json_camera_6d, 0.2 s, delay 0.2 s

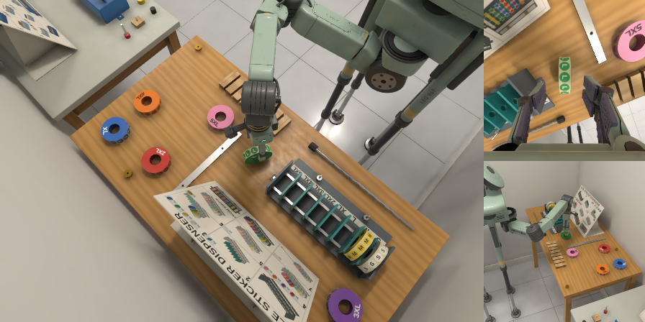R 46 -47 842, 4 34 94, -27 -90 34, 66. Base. Camera 904, -3 -34 -94
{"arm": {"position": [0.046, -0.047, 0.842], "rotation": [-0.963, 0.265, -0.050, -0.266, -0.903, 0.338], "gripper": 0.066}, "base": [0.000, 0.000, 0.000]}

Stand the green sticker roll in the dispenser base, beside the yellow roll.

{"arm": {"position": [0.046, -0.046, 0.845], "rotation": [-0.959, 0.276, -0.059, -0.280, -0.900, 0.334], "gripper": 0.046}, "base": [0.000, 0.000, 0.000]}
